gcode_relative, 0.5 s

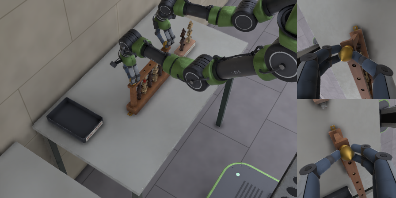R 695 -140 222, -27 5 -96, -94 21 27, 19, tips 0 -18 143, 12 17 145, -12 18 146. L 693 140 222, -25 11 -96, 87 -41 -27, 19, tips 0 18 144, 12 -18 146, -12 -18 146. Base. Camera 9 1022 1481, 35 -52 -78, -83 -56 0

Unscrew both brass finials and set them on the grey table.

T1 G91 G1 X-1.8 Y-1.3 Z-0.4 A0.0 B0.0 C-25.8 S28.4
T1 M100 (thumb) 0.0 -27.5 10.7
T1 M100 (index) 0.0 22.4 7.3
T1 M100 (middle) 0.0 23.4 8.4
T2 G91 G1 X-1.9 Y-0.8 Z0.4 A0.0 B0.1 C-25.8 S29.4
T2 M100 (thumb) 0.0 26.8 9.6
T2 M100 (index) 0.0 -24.9 7.6
T2 M100 (middle) 0.0 -23.8 7.4
